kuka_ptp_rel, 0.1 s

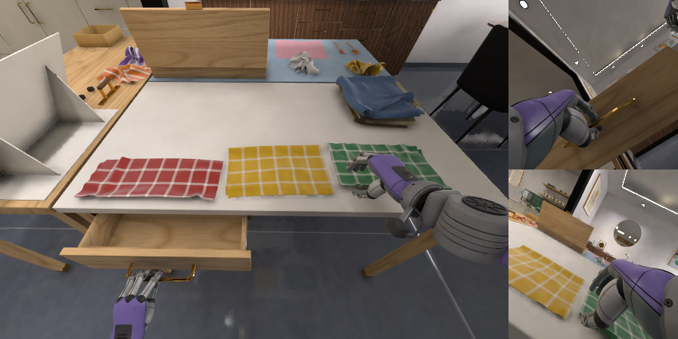R joints 46 84 -47 137 -6 -42 93, 466 -243 872, 43 16 -89, 90 5 44, 43, tips 15 18 125, 21 76 126, 4 76 126, -13 76 122. L joints 34 53 -96 93 -95 -102 139, 293 250 699, 91 1 -42, -42 -1 -91, 0, tips 16 -45 122, 27 -50 123, 4 -50 122, -12 -52 121. Torso joints 377. Base. Head 0 50. Camera 180 1 1251, 64 0 -77, 0 -100 0

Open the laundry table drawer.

R: GRIP(42.6)
L: PTP_REL {A1 -0.84, A2 0.61, A3 -0.37, A4 1.00, A5 -0.11, A6 -0.01, A7 -0.35}
